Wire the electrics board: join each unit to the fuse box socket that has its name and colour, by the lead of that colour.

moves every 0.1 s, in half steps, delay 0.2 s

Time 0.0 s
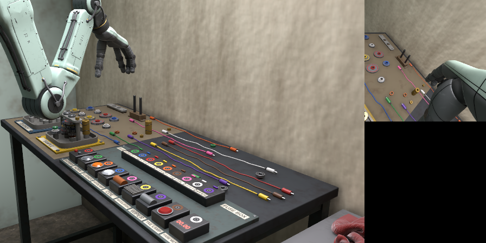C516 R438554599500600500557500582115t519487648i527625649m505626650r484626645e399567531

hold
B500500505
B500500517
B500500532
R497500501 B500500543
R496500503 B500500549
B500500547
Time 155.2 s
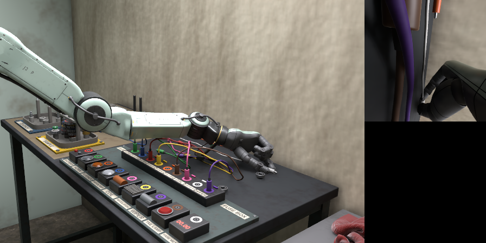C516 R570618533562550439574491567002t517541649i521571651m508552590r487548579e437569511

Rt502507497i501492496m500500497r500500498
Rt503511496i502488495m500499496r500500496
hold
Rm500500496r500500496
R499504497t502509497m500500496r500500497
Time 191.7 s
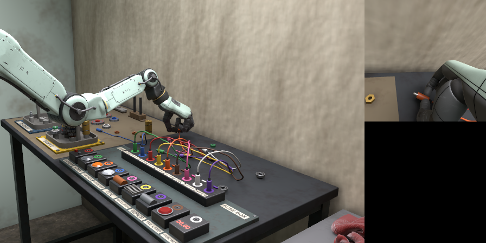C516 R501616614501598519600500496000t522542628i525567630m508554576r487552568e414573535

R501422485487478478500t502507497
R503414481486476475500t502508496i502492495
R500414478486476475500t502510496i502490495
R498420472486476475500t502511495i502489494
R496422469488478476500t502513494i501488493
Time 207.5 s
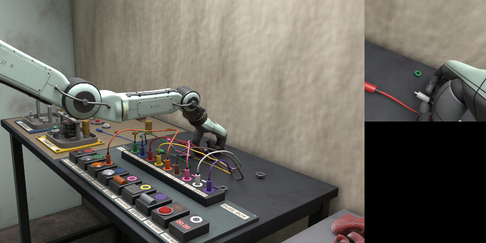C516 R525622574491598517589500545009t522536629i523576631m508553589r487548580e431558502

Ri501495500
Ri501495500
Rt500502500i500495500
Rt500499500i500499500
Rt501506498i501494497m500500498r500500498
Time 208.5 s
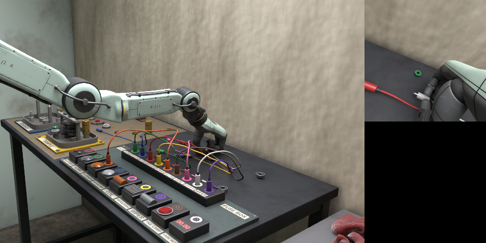C516 R525622574491598517589500545000t522542627i525566630m508553586r487548576e431558502

R500490500m500500496r500501497
R500484500t502516493i503485492m500500496r500501497
R500476500
R500472500m500500497r500501497
R500480500
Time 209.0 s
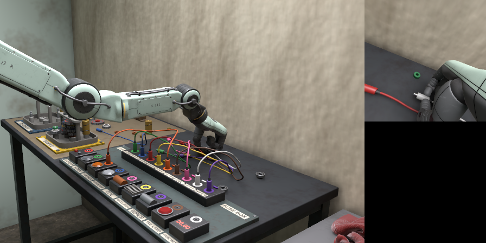C516 R525620574491598517589500545000t522542628i525566630m508553579r487549571e431558502

Ri503485491m500501498r500501498
hold
Rr500501499
R498496499
R498474495497496492500
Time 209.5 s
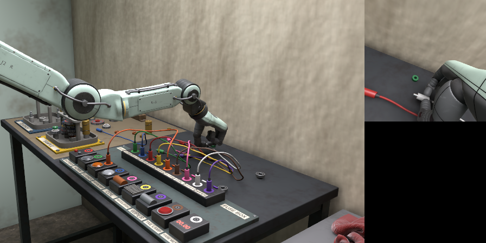C516 R525616574491598517589500545000t521542628i525566631m508554576r487551568e431559502

R499450488496490485500
R497438474494486481500
R497438458493486479500
R496436446494486477500
R494434436492484476500
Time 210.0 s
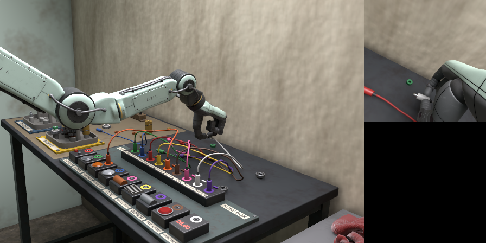C516 R525605569502599513585491552000t521542628i525566631m508554576r487551568e428564499

R494436428490482475500
R491440419489480472500
R490448412490480470500
R490458405490480470500
R490470401490480470500
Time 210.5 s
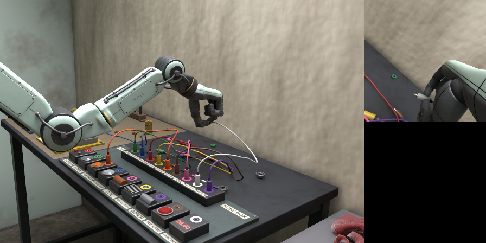C516 R524588550526596508571475566000t521542628i525566631m508554576r487551568e421576489

R489482398490480470500
R487490397490480470500
R487494397490480470500
R487494397490480470500
R485496396490480470500
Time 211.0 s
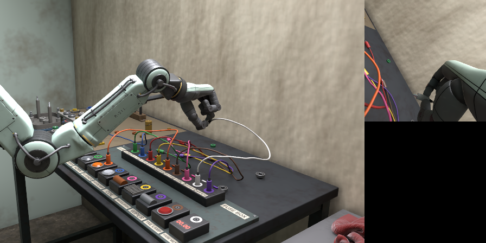C516 R521581522552585507548464580000t521542628i525566631m508554576r487551568e412587474

R485496396490480470500
R484498398490480470500
R484498398490482470500
R483498395491482469500
R484500394491480469500
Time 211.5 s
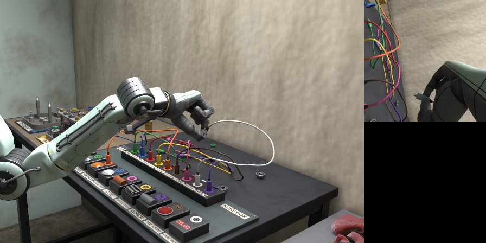C516 R517579495572568512520462590000t521542628i525566631m508554576r487551568e402594459

R483506395490480470500
R485510396490480470500
R483518395490480470500
R483526395490480470500
R483534400491482469500
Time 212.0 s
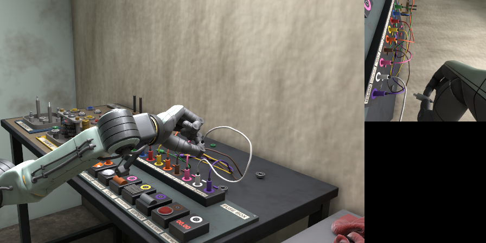C516 R513579467586545523492468594000t521542628i525566631m508554576r487551568e395596448

R488548409491482469500
R492570422490480470500
R498578445490484475500
R502570474493490483500
R503552495496494491500
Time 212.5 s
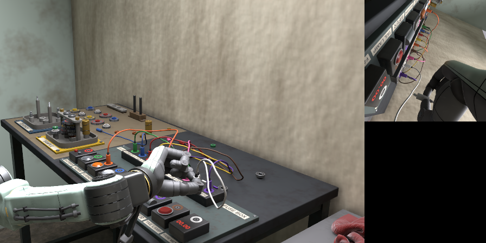C516 R509591444591521537467483593000t521542628i525566631m508554576r487551568e396594437

R502524501
hold
R501500498
hold
hold
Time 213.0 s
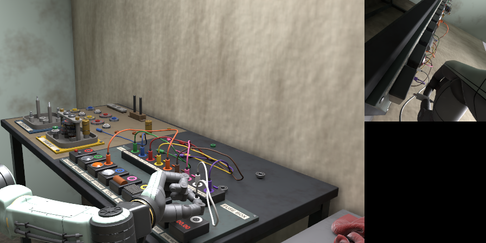C516 R510600442590516540462487592000t521542628i525566631m508554576r487551568e397593435

hold
hold
R500512500504500500500t504518490i504483489
R502524501511500501500t505522487i505479486
R503522499509500500500t504523486i505478485
R501514498t504524486
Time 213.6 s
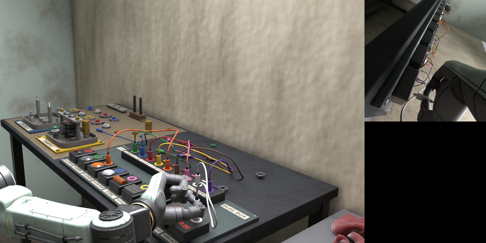C516 R510602442590515540462485591000t521542628i525566631m508554576r487551568e397593435

R499508497
R497504496
R497504501
R498506504
R500506504
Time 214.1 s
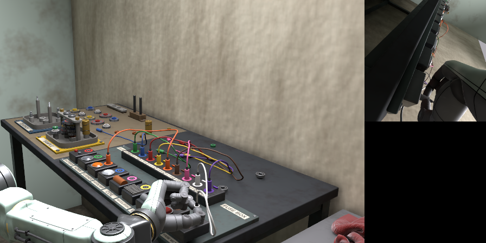C516 R510604441590514541462483591000t521543628i525566631m508554576r487551568e398592434

R504506502
R502510501
R500512500
hold
hold
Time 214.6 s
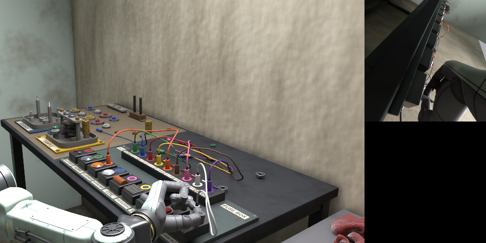C516 R510605442590514540462483591000t520543628i525566631m508554576r487551568e398593434

R502514501
R503520499
R503522499
R503524499
R503522499
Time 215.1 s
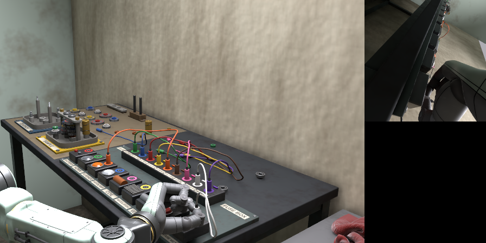C516 R510606442590514541462483591000t520543628i525567631m508554576r487551568e398592434

R501524498
R503524499
hold
hold
R500514500t506517491i504481489
R500508500t502506498i501493497
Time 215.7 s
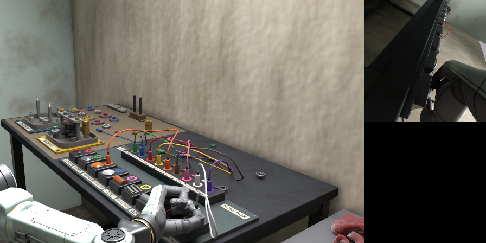C516 R510607442590514541462483591000t517544627i524567631m508554576r487551568e399592434

R502506501t500500499i500499500
R502502501t500499500i500501500
R502500501
R498496499t501499499i500500499
R479484489500502500500t501497499i500502499
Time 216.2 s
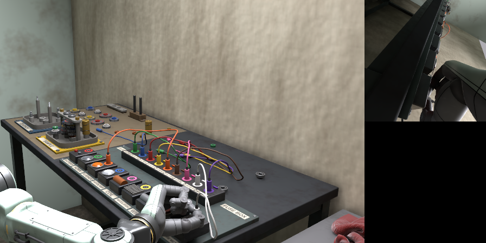C516 R510607442590515540462482591000t517542628i524569632m508554576r487551568e398593434

R458470481502504505500t502493500i499508499m500499504r500499503
R453454478506510514500t503490502i499511499m500499508r500498507
R459442484509514522500t503489503i498511500m500498509r500497508
R474434494511518528500t503492501i499508500m500500507r500498508
R487430507512518529500t502496500m500500505
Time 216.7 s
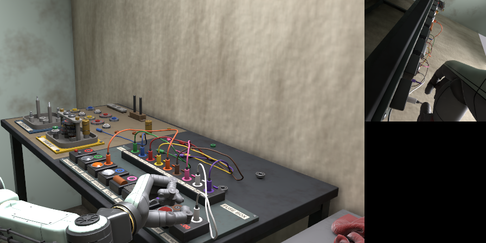C516 R501600438591521536469477592013t520534628i523578630m508552582r487549572e391596436

R494434521512518529500t501499499m500501504r500500503
R497438532512520529500
R497442541512520529500r500500501
R499446547512518529500
R500450549512518529500
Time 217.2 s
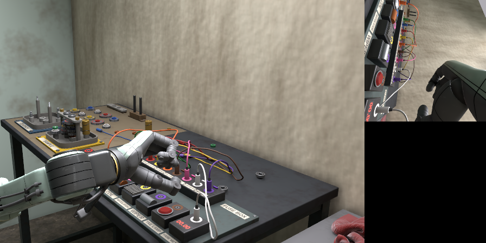C516 R498582442587544522495462592021t522528629i522584631m508553589r487548579e386598441

R501452552512520529500
R500454554512520529500
R499454555512518529500
R499458555512518529500
R500462558512518529500
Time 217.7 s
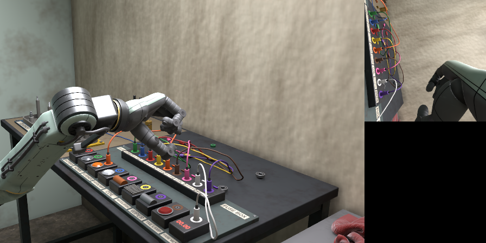C516 R498570456575565513524455586021t522528629i522584631m508553589r487548579e389598445

R502466564512518530500
R500472567512518530500
R500480572512520529500
R500486572512520529500
R498490571512518530500
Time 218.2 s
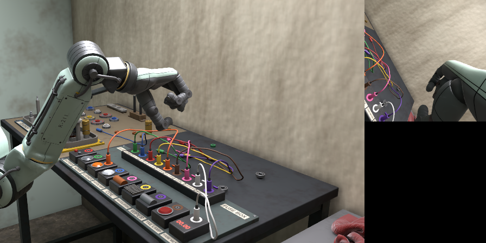C516 R497561473555583509552457574021t522528629i522584631m508553589r487548579e401594450

R499496569512518530500
R501498570510520530500
R501500570511520528500
R498500571512518529500
R498500571512518530500
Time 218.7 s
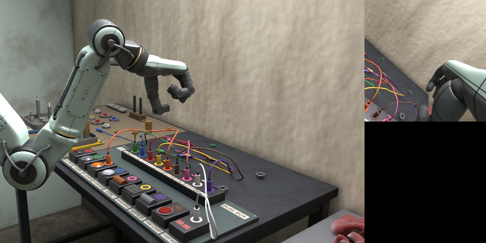C516 R496560492531595510576469558021t522528629i522584631m508553589r487548579e412588461

R499498569512518530500
R501500570512518529500
R500500572511520528500
R498500575511518528500
R499500582509514522500
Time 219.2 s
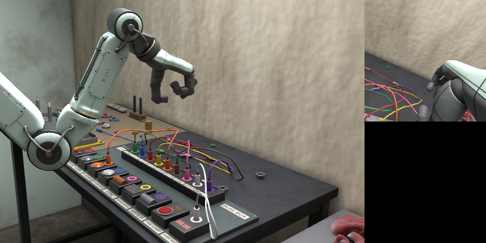C516 R495561512505598518591488540021t522528629i522584631m508553589r487548579e420581473

R500500589504510513500
R497500599502504505500
R496500606
R497502608
R498510606
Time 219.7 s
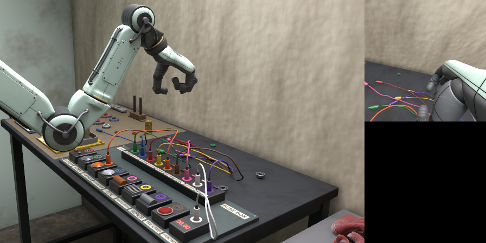C516 R494561537492597523595501530021t522528629i522584631m508553589r487548579e424575487

R498526602
R498542597
R499560587
R500574576
R500584567
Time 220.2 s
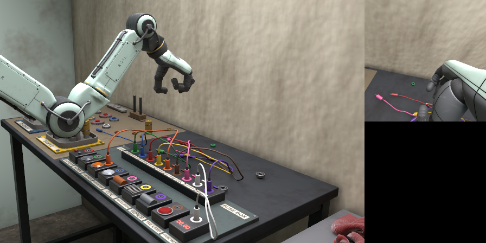C516 R494568566492597522595501530021t522528629i522584631m508553589r487548579e420571501

R499590560
R500592558
R500592558
R499594555
R499594551
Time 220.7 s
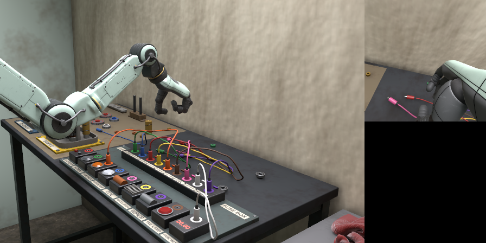C516 R494591584492597522595501530021t522528629i522584631m508553589r487548579e413573506

R499586538
R499574524
R502544510
hold
hold
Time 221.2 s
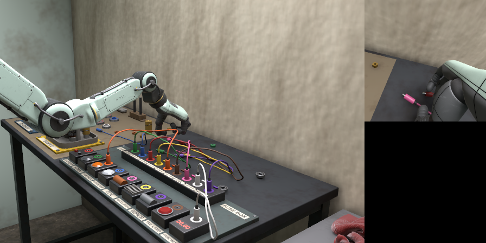C516 R493614595492597522595501530021t522528629i522584631m508553589r487548579e410573509

hold
R495514515498504499500t500501500i500498500
R491528531495508497500t500505500i500495500
R491534531493508496500
R495532520i500495500
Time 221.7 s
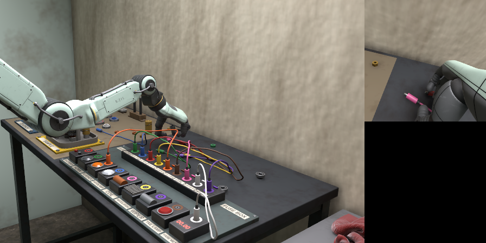C516 R493616597493597522596500528020t522529629i523583631m508553589r487548579e409573510

R496522507498502499500i500497500
Rt500501500
Rt500499500
Rt501503499i501495498m500500498r500501499
Rt500501500i500498500m499500500r500501500
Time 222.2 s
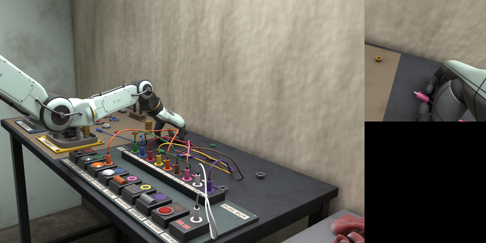C516 R492622601495598519597500525012t522534629i523578631m508553589r487548579e409571514

R500504500t500504500i500496500r500500501
R501506498t500504501i500496501m500500501
hold
Rt500503500i501495500
R500506500t500502500i501495500
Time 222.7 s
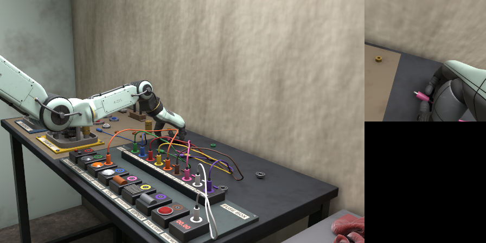C516 R492622601496598519597499525006t523538628i524572631m508553589r487548580e409571514

Rt500502500i501495500
Rt500499500i500499499
Rt500505497i501495496m500500498r500500497
Rt501511495i502490494m500500496r500500496
Rt501514494i502487493
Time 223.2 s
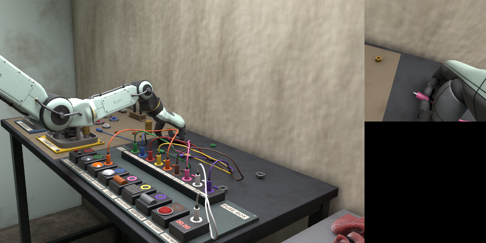C516 R492622601496598519597499525002t523539628i525568630m508553589r487548580e409571514

Rm500500496r500500496
R500502500t502514494i503487493m500500496
R500498500m500500496r500500497
R500496500m500500496r500501497
R500490500t502513495i502488494m500500496r500501497
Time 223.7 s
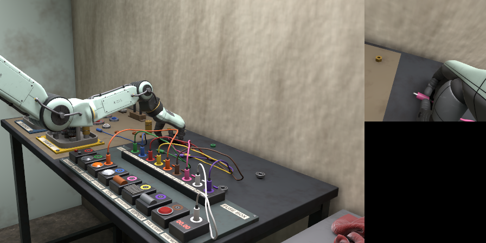C516 R492622601495598519597500525000t522541627i525566629m508553583r487548574e409571514

R500484500t501508497i501492497r500501497
R500476500t501506498i501494498m500500497r500501497
R500470500i501494497m500501497r500501497
R500480500r500501498
Rr500502499
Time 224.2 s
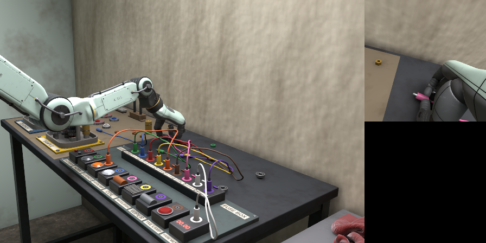C516 R492618601496598519597499525000t522541628i525567631m508553577r487550569e409571514

R500500500
hold
R501494498
R500472496499494493500
R499448493496488485500
R498430486495482479500
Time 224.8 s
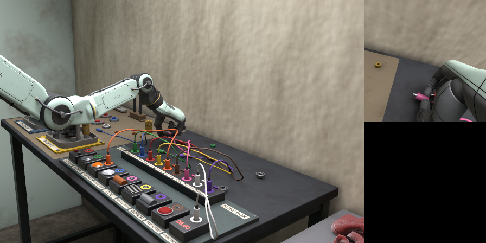C516 R492615601496598519597499526000t522541628i525567631m508554576r487552568e409570514

R498418477494478477500t502508497i502492495
R497412470493478474500t502509496i502490494
R494412463494478472500t502511495i502489493
R494412463494478472500t502512494i502488492
R494414463493478474500t503514494i503487492
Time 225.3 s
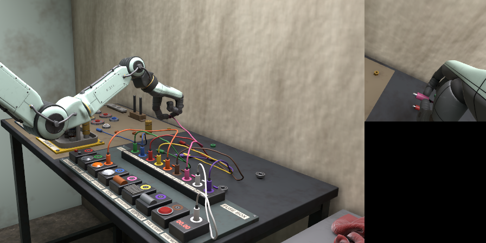C516 R492594595515598515588480543000t522541628i525566631m508554576r487552568e406576510

R495414462493476474500t503514493i503486492
R492414458493476474500t502515493i503485492
R490420448493478474500t502515493
R487432437494478472500
R484448429494476472500
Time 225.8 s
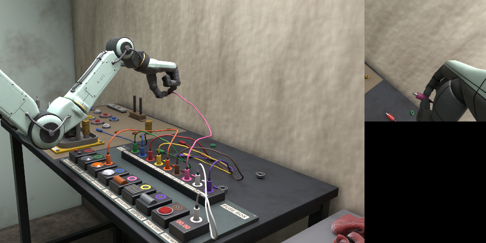C516 R491570583537592515568462563000t522542628i525566631m508554576r487552568e404580505

R484462425493476474500
R483478418495478475500
R481488414495478475500
R479494413493476474500
R480496416493476474500
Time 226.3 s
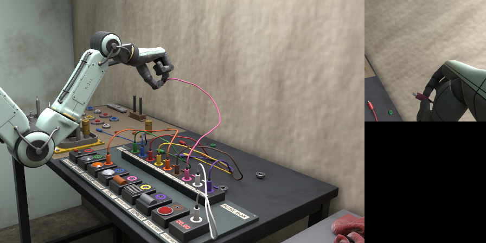C516 R487558563556580520541451577000t522542628i525566631m508554576r487552568e401588492

R481498414493478474500
R480500411493478474500
R479500413493476474500
R480500416495476475500
R478504415495478475500
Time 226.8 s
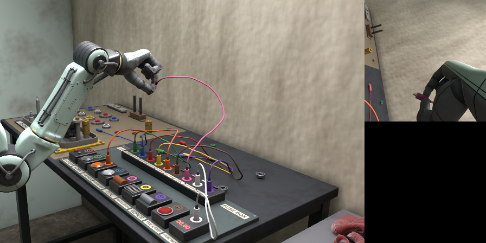C516 R481556539570565530510450586000t522542628i525566631m508554576r487552568e393596474

R477512412494478472500
R479526413494478472500
R481540419493476474500
R481554430492476476500
R483564440495478475500
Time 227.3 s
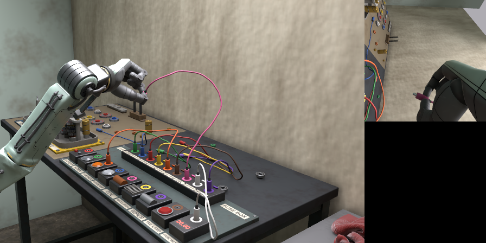C516 R475558516577547543478457587000t522542628i525566631m508554576r487552568e381601461

R485572445495478475500
R484578447493478474500
R486582453493478474500
R488584461493476474500
R492588471492476476500
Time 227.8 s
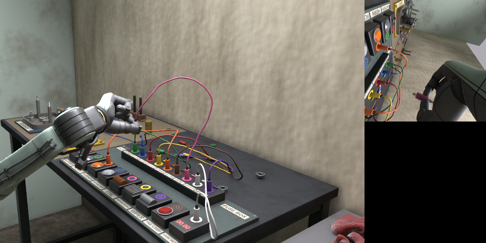C516 R470576501576530557450471582000t522542628i525566631m508554576r487552568e370603456

R495590479494478477500
R498580490496484482500
R503564499496490489500
R503536504496496496500
hold
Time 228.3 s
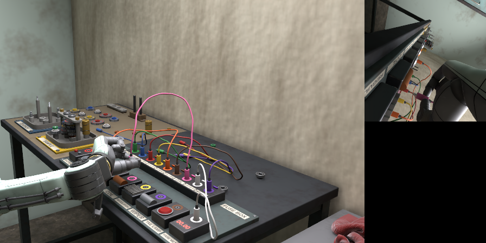C516 R468598496569516570431488571000t522542628i525566631m508554576r487552568e369603456

R500500500t503514494i502487492
Rt503510496i502491495m500500499r500500499
Rt502507497i499493496
R500500500i497492495
Ri499493496
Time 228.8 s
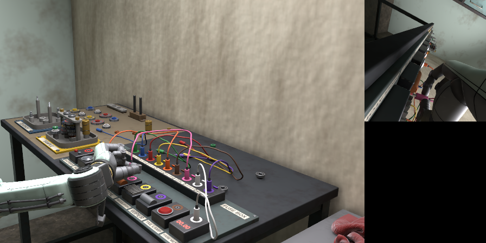C516 R468601496569516571430490571000t523542629i528566631m508554575r487552567e369603455

Rt502507497m500500501
hold
hold
hold
hold
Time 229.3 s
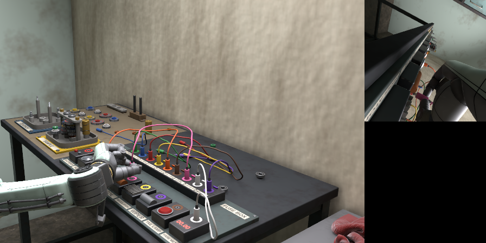C516 R468601496569516571430490571000t523541628i525566631m508554576r487552567e369603455

hold
hold
hold
hold
hold
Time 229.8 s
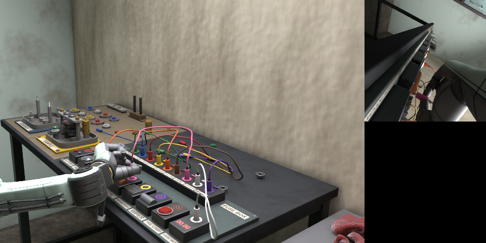C516 R468601496569516571430490571000t523541628i525566631m508554576r487552567e369603455

R500508500488498496500
R499514502481498493500t502510495i502490494r500500501
R499514502487500495500t502511495
R500512500t502512495i502489494
R501508498498500499500
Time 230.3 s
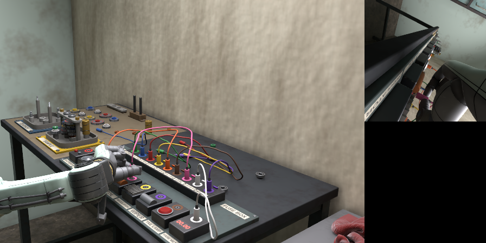C516 R468603496569520570429498570000t523541628i525566631m508554576r487552567e370603455

R500506496t502513494i502488493
R498506499t503515493i503485491
R498506504t504517491i504483489
R503508504t504519490i504481488
R504510502t505522488i505479486
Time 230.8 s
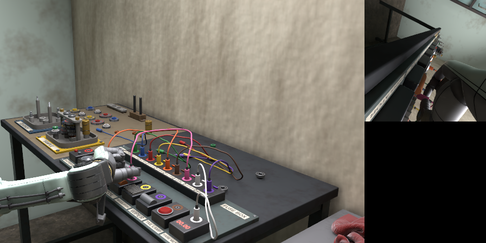C516 R468604496569521569429500571000t522542628i525566631m508554576r487552568e369603456

R503510499t504524486i505477484
R501512498
R501512498t504523487
hold
hold
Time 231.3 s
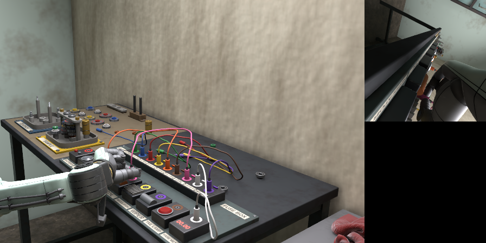C516 R468605497569520569429500571000t522543628i525566631m508554576r487552568e369603456

hold
R503514499
R504518497
R504522497
R503520499
R503522499
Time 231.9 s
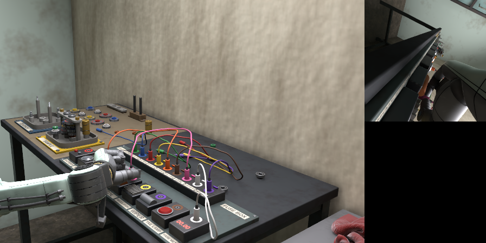C516 R468606496569521569429500571000t522543628i525566631m508554576r487552568e369603456

R503524499
R503524499
Rt505522486
hold
hold
